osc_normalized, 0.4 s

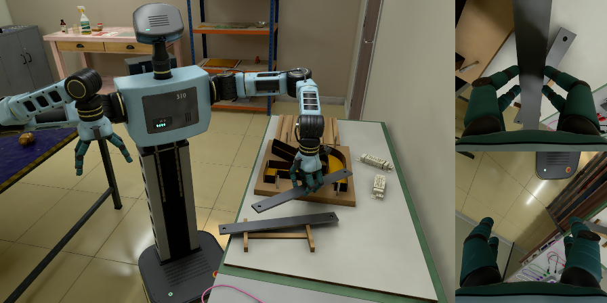R 338 -269 316, 0 0 -100, 0 100 0, 112, tips 19 -66 131, 19 66 131, -19 66 131, -19 -66 131. L 504 304 134, 0 0 -100, 100 5 0, 33, tips 19 25 130, 19 -24 131, -19 -24 131, -19 25 131. Base. Camera 1204 -296 794, -78 37 -50, 44 90 -3

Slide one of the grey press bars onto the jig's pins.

[-0.001, 0.002, 0.001, 0.000, 0.000, 0.000, -1.00, 0.000, 0.000, 0.000, 0.000, 0.000, 0.000, 0.000, 0.000, 0.000, 0.000, 0.000, 0.000, -0.222, 0.426, 0.000, -0.001, 0.004, 0.321, 0.67, 0.000, 0.000, 0.000, 0.000, 0.000, 0.000, 0.000, 0.000, 0.000, 0.000, 0.000, 0.000, 0.000, 0.000, 0.000]
